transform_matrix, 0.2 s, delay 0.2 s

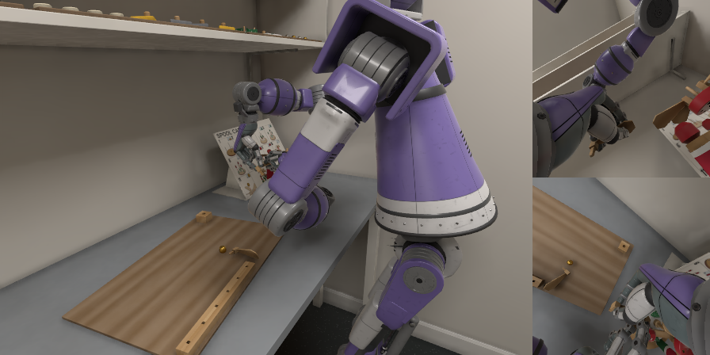R 403 21 216, -60 -3 -80, 80 5 -60, 1, tips 15 34 124, 16 56 125, 7 44 63, -10 42 56. L 394 -36 209, 98 -15 -15, -14 7 -99, 0, tips 14 -38 124, 23 -54 125, 7 -53 126, -11 -43 56. Base. Camera -139 780 501, 53 -78 -33, -84 -55 -4
right matrix: -0.059 0.797 -0.601 0.403 0.998 0.053 -0.027 0.021 0.010 -0.601 -0.799 0.216; gripper: 0.001; thumb: 0.015 0.034 0.124; index: 0.016 0.056 0.125; middle: 0.007 0.044 0.063; ring: -0.010 0.042 0.056
left matrix: -0.156 -0.136 0.978 0.394 -0.986 0.074 -0.147 -0.036 -0.053 -0.988 -0.146 0.209; gripper: 0.000; thumb: 0.014 -0.038 0.124; index: 0.023 -0.054 0.125; middle: 0.007 -0.053 0.126; ring: -0.011 -0.043 0.056
base: 0.000 0.000 0.000

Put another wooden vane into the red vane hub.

right matrix: -0.059 0.797 -0.601 0.403 0.998 0.053 -0.027 0.021 0.010 -0.602 -0.799 0.216; gripper: 0.000; thumb: 0.017 0.045 0.121; index: 0.018 0.046 0.122; middle: 0.007 0.045 0.063
left matrix: -0.156 -0.136 0.978 0.394 -0.986 0.074 -0.147 -0.036 -0.052 -0.988 -0.145 0.210; gripper: 0.011; thumb: 0.015 -0.032 0.124; index: 0.023 -0.061 0.125; middle: 0.007 -0.061 0.125; ring: -0.011 -0.042 0.060
